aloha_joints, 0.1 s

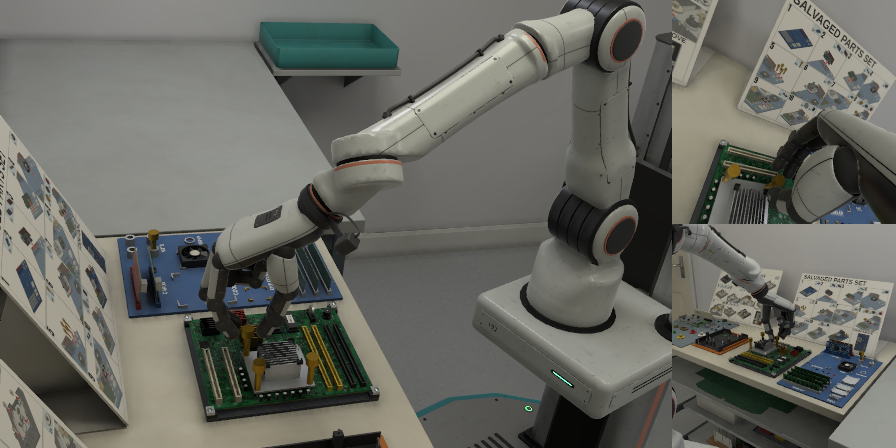R joints 3 12 103 -47 45 48, 678 -97 79, 0 0 -100, 77 -64 0, 22, tips 21 45 176, 33 88 178, 9 88 178, -14 57 93, -31 55 84. Torso joints 357. Base. Camera 1209 690 791, -56 -66 -49, -80 60 11
[0.057, 0.217, 1.803, -0.817, 0.780, 0.832, 0.16, 0.021, 0.045, 0.176, 0.033, 0.088, 0.178, 0.009, 0.088, 0.178, -0.014, 0.057, 0.093, -0.031, 0.055, 0.084, 0.357, 0.000, 0.000, 0.000]

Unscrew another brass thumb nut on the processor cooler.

[0.069, 0.190, 1.838, -0.813, 0.765, 0.830, 0.16, 0.022, 0.045, 0.177, 0.033, 0.089, 0.178, 0.009, 0.089, 0.178, -0.014, 0.058, 0.093, -0.030, 0.055, 0.085, 0.357, 0.000, 0.000, 0.000]
